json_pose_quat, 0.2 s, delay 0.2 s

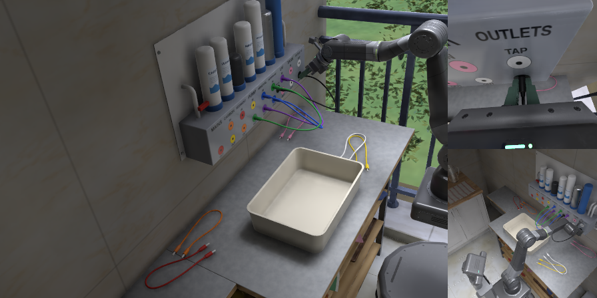R 722 -129 1125, 72 -1 -70, -1 -100 0, 12. Base. Camera -15 1428 1992, 51 -64 -58, -83 -54 -13
{"arm": {"position": [0.722, -0.129, 1.125], "rotation": [0.003, 0.921, -0.005, 0.390], "gripper": 0.012}, "base": [0.000, 0.000, 0.000]}

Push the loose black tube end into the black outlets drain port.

{"arm": {"position": [0.723, -0.130, 1.125], "rotation": [0.003, 0.922, -0.006, 0.386], "gripper": 0.028}}
